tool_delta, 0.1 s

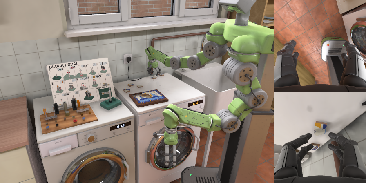R 156 707 1863, 20 92 34, -87 0 50, 45, tips 18 -30 147, 18 31 146, -18 30 146, -18 -30 147. L 163 792 877, 0 100 0, 5 0 100, 126, tips 18 74 147, 18 -74 147, -18 -74 147, -18 74 147. Base. Camera 1603, 0 43 90, 100 1 0

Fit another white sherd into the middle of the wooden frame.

R502501505500500500499t500500500i500500500m500500500r500500500 L500500500500500500500 B500500500
